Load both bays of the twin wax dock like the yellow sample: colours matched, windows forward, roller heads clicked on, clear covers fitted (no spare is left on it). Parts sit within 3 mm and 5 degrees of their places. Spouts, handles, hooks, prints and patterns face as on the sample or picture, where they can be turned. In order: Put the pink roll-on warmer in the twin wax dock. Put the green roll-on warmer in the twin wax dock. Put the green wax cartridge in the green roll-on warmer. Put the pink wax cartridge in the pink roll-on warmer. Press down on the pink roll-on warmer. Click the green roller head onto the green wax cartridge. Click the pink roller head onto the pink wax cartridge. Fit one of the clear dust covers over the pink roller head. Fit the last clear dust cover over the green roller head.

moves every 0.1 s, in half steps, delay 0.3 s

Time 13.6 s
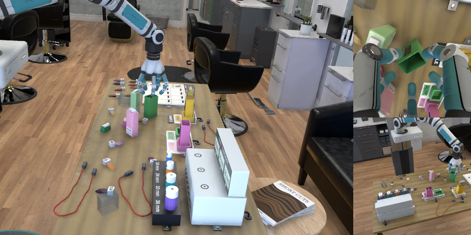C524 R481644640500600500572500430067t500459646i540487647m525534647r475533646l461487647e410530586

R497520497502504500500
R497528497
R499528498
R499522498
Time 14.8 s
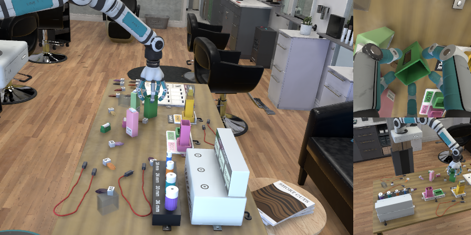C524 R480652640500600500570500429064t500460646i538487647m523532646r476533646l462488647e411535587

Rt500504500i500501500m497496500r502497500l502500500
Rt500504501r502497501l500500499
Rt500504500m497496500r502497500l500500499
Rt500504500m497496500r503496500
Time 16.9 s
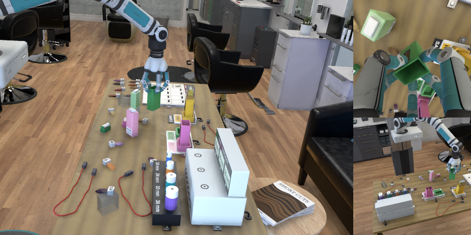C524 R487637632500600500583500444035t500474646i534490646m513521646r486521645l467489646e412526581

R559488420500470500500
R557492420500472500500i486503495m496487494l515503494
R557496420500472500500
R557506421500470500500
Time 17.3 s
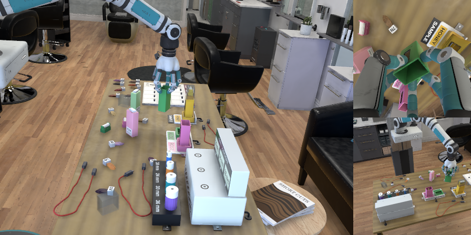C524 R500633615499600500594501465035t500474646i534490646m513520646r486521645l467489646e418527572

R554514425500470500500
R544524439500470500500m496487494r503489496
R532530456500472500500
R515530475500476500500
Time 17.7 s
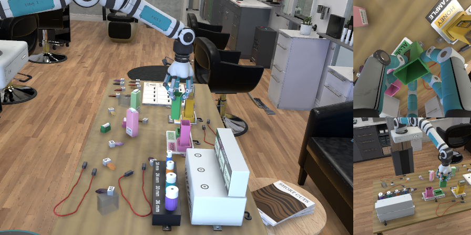C524 R513634598498600500599502487035t500474646i534490646m514520646r486521645l467489646e424535564

R505522489500484498500
R499508496500492498500i485503495m497487495r502489496
R497500497
hold
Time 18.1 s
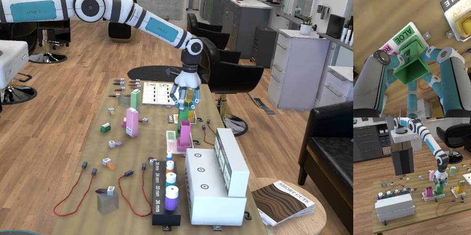C524 R518641592498600500600502505035t500474646i534490646m514520646r486521646l467489646e427544562

hold
R499506498
R499516498499502498500
R497518497m498486494
R498514500
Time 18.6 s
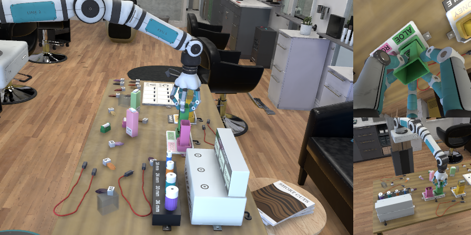C524 R518642592498600500600502506035t500474646i534489646m514520646r486521646l467489646e427545562

R499516498
R497518497
R497516497m498487494r501489495
R496512499
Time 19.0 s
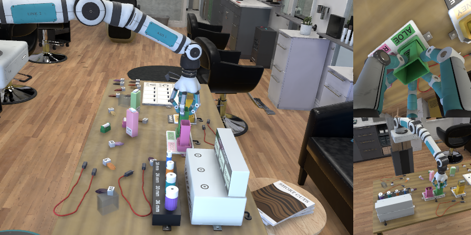C524 R518646592499600499600501505035t500473646i534489646m514520646r486520646l467489646e427548562

hold
R497502497r500490496l516503494
hold
hold
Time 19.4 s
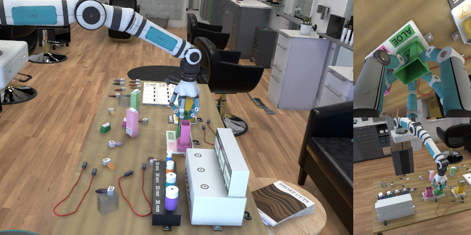C524 R518649592499600500600501505035t500473646i534489646m514520646r486520645l467489646e427550562

R497500497t500509496i488503496m498491496r501493497l512502496
Rt500503499i496501499m500497499r500497499l504501499
R496498499t500499500i501500500m501500500r499500500l499500500
Rm501500500
R497496497t500499500m501500500r499501500
R497494497i501500500m501501500l500499500
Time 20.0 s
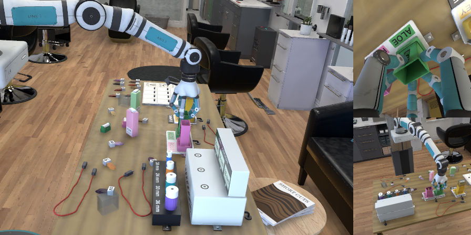C524 R518649592499600500600501505036t500472647i534489646m514521646r485521646l466489646e427550562

R499482498t500497500i503499500m502502500r498503500l498499500
R496470499t500499500i501499500r499501500l499499500
R483460510500504500500t500495500i504498500m504504500r497504500l496499500
R467458527500506500500t500493500i505498500m506508500r495507501l495499500
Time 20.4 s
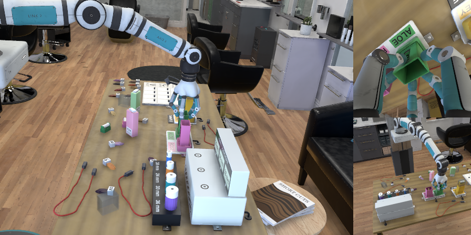C524 R518648592499600499600501505040t500470647i536489646m515522646r484522646l464488646e427549562

R449466547500510500500i504499500
R436478558500512500500i501500500r496505501l498500500
R430486565502512500500l501500500
R428488566502514500500i498501500
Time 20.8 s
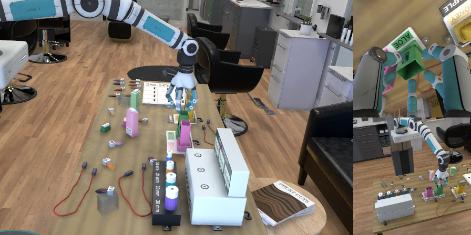C524 R511641598499600499600501500055t500464647i541487646m520528646r480528646l460487646e424537565

R428492566500514500500i498501500l502501500
R428492564500512500500i497501500l503501500
R428494564500512500500i497501500l503501500
R430494567500514500500
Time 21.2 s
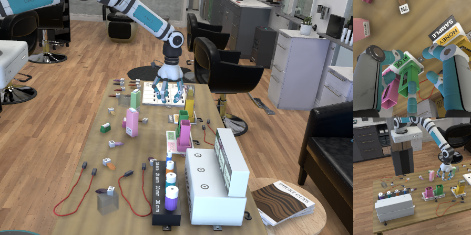C524 R496638613499600500599501490059t500462647i539487646m522530646r478530647l461487646e417526572

R428496566500514500500
R428494566502514500500
R430498565502512500500
R433500562500512500500
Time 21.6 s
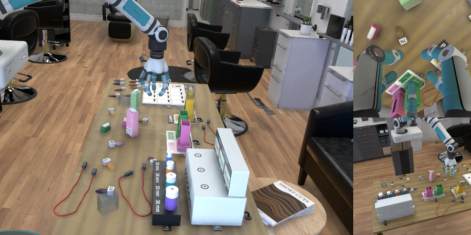C524 R481638629500600499598500480059t500462647i537488646m522530646r478531647l463488646e409520580

R441506553500514500500
R452508544500512500500
R468512527502510500500
R482512514502508500500
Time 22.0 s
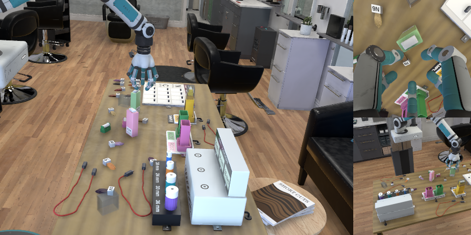C524 R466638643500600499595500470059t500462647i537488646m522530646r478531647l464488646e403518587

R491506504
hold
hold
R499506498
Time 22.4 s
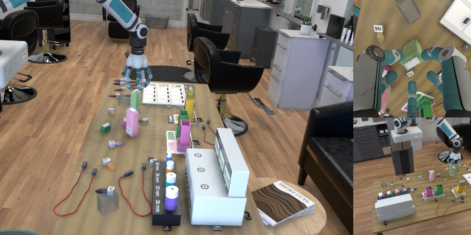C524 R462641647500600500593500464059t500462647i537488646m522530646r478531647l464488646e401519589

R499518498500498498500
R499528498
R497532497
R497528495
R499518498
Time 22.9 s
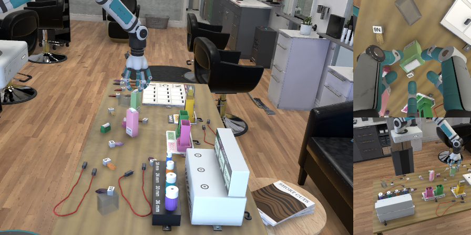C524 R462644648500600500594500465059t500462647i537488646m522530646r478531647l464488646e402522590

R499508498
hold
hold
Rt500504500i497501500m498497500r502497500l503501500
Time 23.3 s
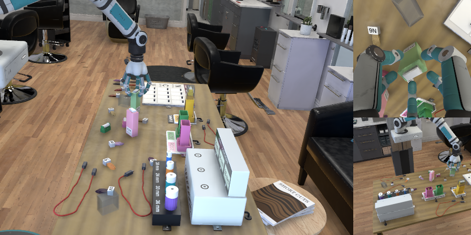C524 R462650647500600500594500465059t500462647i537488646m522530646r478531647l464488646e403525591

Rt500506500i496501500m497496500r503495500l504501500
Ri496501500l504501500
Rt500506500i496501500m497496500r503495500l504501500
Rt500505500i496501500m497496500r503496500l504501500
Rt500505500i496501500m497496500r503496500l504502500
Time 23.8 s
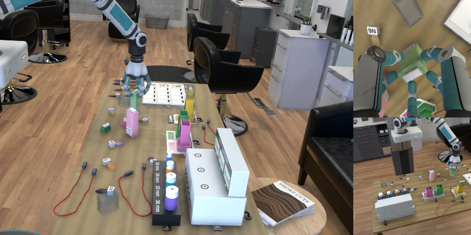C524 R462650647500600500594500465052t500467647i534489646m520528646r480528647l466489646e403524591

Rt500505500i500499500m497496500r503495500l501501500
Rt500505500i501500500m497496500r503495500l499500500
Rt500505500m497496500r503495500
Rt500505500m497496500r500500499
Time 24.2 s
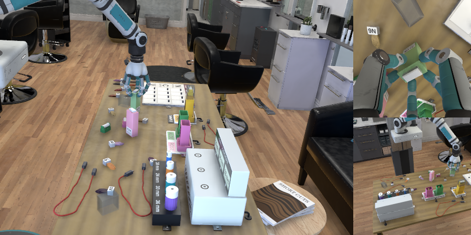C524 R462650647500600500594500465041t500473647i531490647m517524646r483523647l469490647e403524591

Rt500505500m497496500
Rt500503499i496501499m498497499r503496498l503501499
Rt500506497i491503497m495492496r507490496l509503497
Rt500510494i486504494m492487492r510486493l515504494
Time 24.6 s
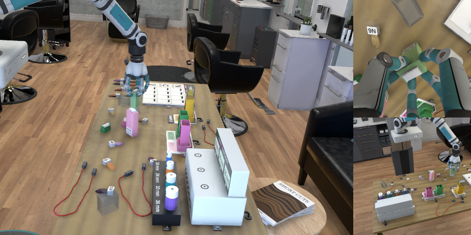C524 R462650647500600500594500465032t500478647i533490647m514520647r485520647l468490647e403524591

R499492498t500511494i485504494m491486491r510487493l515505494
R499478498t500511494m493487492r508488493l514504494
R501456494500496500500m494488493
R507436487500492500500m495488494r505488494
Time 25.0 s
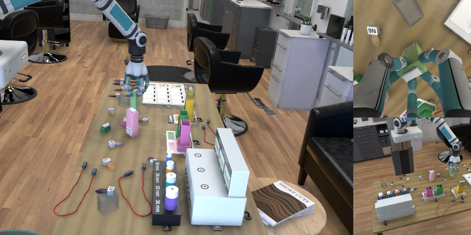C524 R462650647500600500594500465028t500479647i530490646m512519646r488518646l470491646e403524591

R520422476500490500500
R534418461500488502500
R551424445500488502500
R562436435500488500500i486505495m496488494r504487494
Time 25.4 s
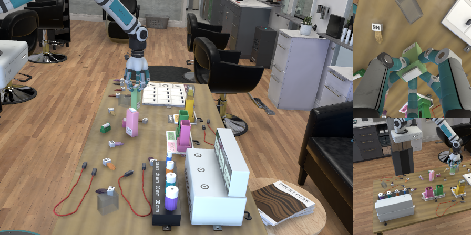C524 R463640646500600500595500469027t500479647i530490646m512518646r489518646l470491646e401517587

R569448431500488500500
R572460427500488500500
R572468425500488500500i486505494m497487494
R573472423500488500500
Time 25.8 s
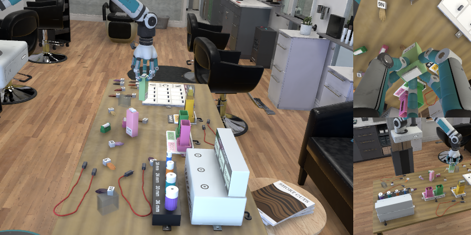C524 R475625634500600500598500478027t500479647i530490646m512518646r488518646l470491646e405512579

R575476422500486500500
R575478422500486500500
R573480421500488500500m498487494r503486494l514503494
R573484421500488500500
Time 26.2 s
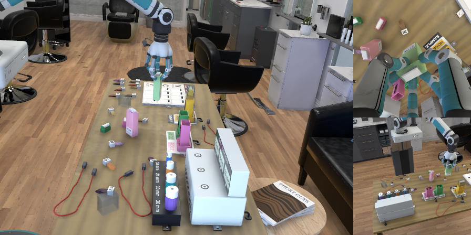C524 R492618617499600500599501488027t500479647i530490646m512518646r488518646l470491646e412514571

R570492427498488500500
R561502437498488500500
R543510453500490500500
R523516473500492500500
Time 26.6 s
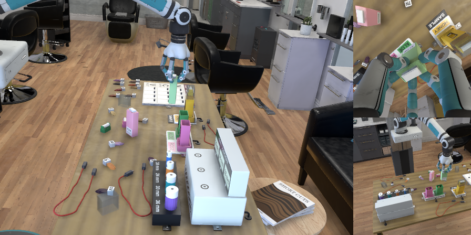C524 R509615600498600501600502498027t500478647i530490646m512518646r488518646l470490646e420523563

R509514488500494500500m499487494r502487494l513504495
R501506496
R497498497500500498500
hold
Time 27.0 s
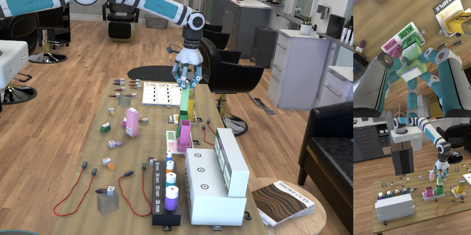C524 R517618592498600500600502505027t500478647i530490646m512518646r488517646l470490646e424532561

Rm500487495
hold
hold
R497506497
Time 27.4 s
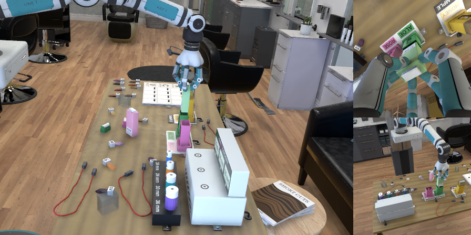C524 R518618592498600500600502505027t500478647i530490646m512518645r488517646l470490646e424531561

R497514497500498500500
R497516497i485505494m500487495r501487495
R499514498
R497520497
R497530497
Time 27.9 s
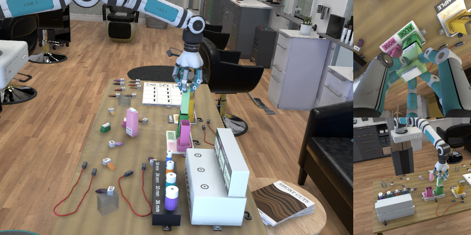C524 R517621592498600500600502506027t500478647i530490646m513518646r488517646l470490646e424533561

R497544497
R499554498
R499560498
R497558497
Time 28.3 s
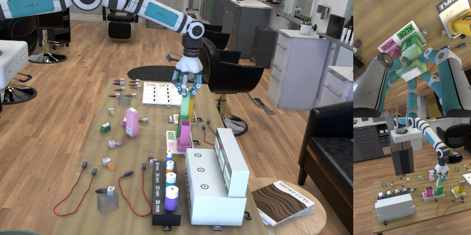C524 R517627592498600500600502506027t500478647i530490646m513518646r488517646l470490646e425536561

R497544497r500486494l514503494
R499528498
R499518498
R497514497
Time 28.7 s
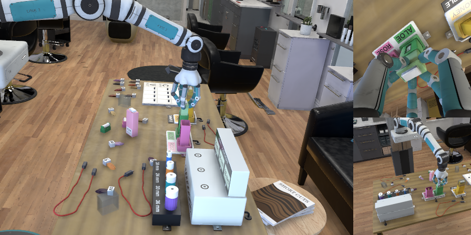C524 R517641592498600500600502506027t500478647i530490646m513518646r488517646l470490646e427544562

hold
hold
Rt500509495i489504495m498492497r502492496l511503496
R497498497t500503499i496501499m500497499r500497499l504501499
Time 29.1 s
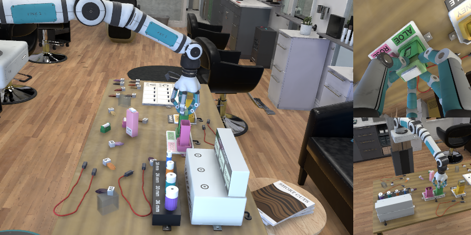C524 R518645592498600500600502506027t500478647i530490646m512518646r487517646l470489646e427547562

R497496497t500499500i501500500m501500500r499500500l499500500
Rm501500500r499500500
R499496498t500499500m501500500r499500500
R499492498i501500500m501501500r499501500l499500500
R497482497t500497500i503499500m503502500r498502500l497499500
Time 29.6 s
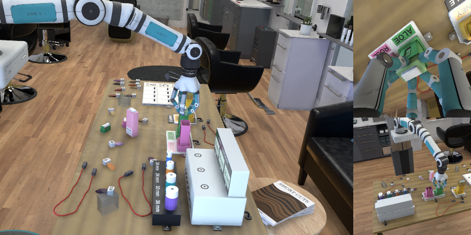C524 R517644592498600500600502506030t500476647i532489647m512519646r487518646l469489647e427546562

R494470499t500491499i507498500m506507500r494508500l493498500
R484456498502496500500t500488499i509497500m508509500r492510500l491497500
R470450497502490500500t500489499i508497500m507509500r493510500l491498500
R448460495500484500500t500494500i505499500m505506501l495499500
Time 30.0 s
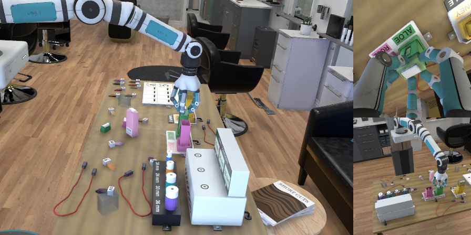C524 R517641592498600500600502506037t500472647i534489647m515521646r485521646l466488647e427544562

R427478496500478500500i501500500l499500500
R415492495500474500500i499501500
R406498495500472500500i498501500l502501500
R403504494500472500500i497501500m500501500l503501500
